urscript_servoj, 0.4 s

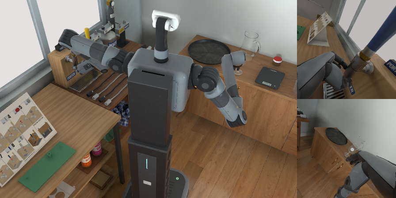R joints -1 37 -1 127 28 -83 22, 512 -324 212, 0 0 -100, 100 0 0, 96, tips 17 -13 122, 29 106 123, 6 107 125, -18 107 121. L joints 4 107 -58 122 38 -89 -125, 300 651 186, 39 77 -51, 92 -37 16, 9, tips 15 -28 123, 25 -62 124, 6 -45 64, -14 -42 56. Torso joints 723. Base. Camera -1064 -322 1395, 69 24 -68, 32 -95 -1
servoj([-0.0118, 0.6422, -0.0203, 2.2142, 0.4856, -1.4538, 0.3807]) # right
rq_move(0) # right
set_thumb([0.017, -0.013, 0.122]) # right
set_index([0.029, 0.106, 0.123]) # right
set_middle([0.006, 0.107, 0.125]) # right
set_ring([-0.018, 0.107, 0.121]) # right
servoj([0.0629, 1.8645, -1.0064, 2.1333, 0.6632, -1.5466, -2.1810]) # left
rq_move(231) # left
set_thumb([0.015, -0.028, 0.123]) # left
set_index([0.025, -0.062, 0.124]) # left
set_middle([0.006, -0.045, 0.064]) # left
set_ring([-0.014, -0.042, 0.056]) # left
set_torso([0.723])
set_base([0.000, 0.000, 0.0000])

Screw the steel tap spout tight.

servoj([-0.0130, 0.6421, -0.0191, 2.2136, 0.4867, -1.4526, 0.3796]) # right
servoj([0.2106, 1.6456, -0.9144, 1.9132, 0.9602, -1.8528, -2.1480]) # left
rq_move(255) # left
set_thumb([0.019, -0.048, 0.117]) # left
set_index([0.023, -0.045, 0.117]) # left
set_ring([-0.013, -0.042, 0.057]) # left
set_base([0.000, 0.000, 0.0005])
